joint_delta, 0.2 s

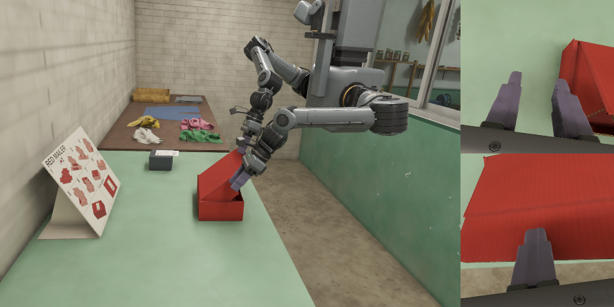R joints 119 -6 -113 95 -59 5 21, 477 115 236, 35 12 -93, -10 -98 -16, 0. L joints 99 65 -108 114 -51 -21 -57, 559 305 183, 56 -10 -82, -17 -99 0, 35. Torso joints 733. Base. Camera 896 1274 643, -29 -90 -32, -96 28 7

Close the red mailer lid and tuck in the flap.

R480499502500504511505500 L475440506428529500486535 B500500500
